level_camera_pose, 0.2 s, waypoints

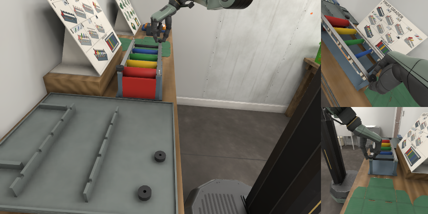R 19 277 1052, 0 100 0, -94 0 -34, 11, tips 17 34 149, 23 75 150, 9 53 85, -13 49 75. Base. Camera 1268, 4 55 83, 100 -8 0
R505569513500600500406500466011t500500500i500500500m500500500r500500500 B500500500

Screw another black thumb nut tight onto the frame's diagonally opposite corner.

R505569513500600500406500466012t502498499i498504500
